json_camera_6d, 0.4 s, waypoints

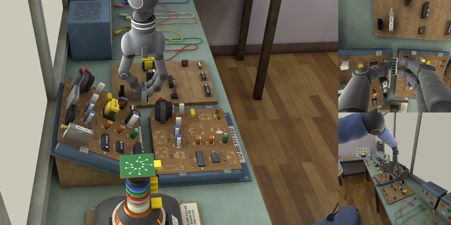R -68 -71 1175, -3 77 64, 99 -5 11, 8, tips 0 -16 176, 15 15 178, -15 15 178. Base. Camera 1591, 3 -77 -64
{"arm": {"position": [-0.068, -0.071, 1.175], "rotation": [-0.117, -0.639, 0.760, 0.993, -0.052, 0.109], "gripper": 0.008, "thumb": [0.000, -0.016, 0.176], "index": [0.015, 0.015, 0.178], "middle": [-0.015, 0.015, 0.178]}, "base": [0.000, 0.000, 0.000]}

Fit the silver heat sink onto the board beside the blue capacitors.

{"arm": {"position": [-0.029, -0.007, 1.122], "rotation": [-0.118, -0.635, 0.764, 0.993, -0.056, 0.107], "gripper": 0.000, "thumb": [0.000, -0.004, 0.171], "index": [0.015, 0.006, 0.174], "middle": [-0.015, 0.005, 0.174]}, "base": [0.000, 0.000, 0.000]}
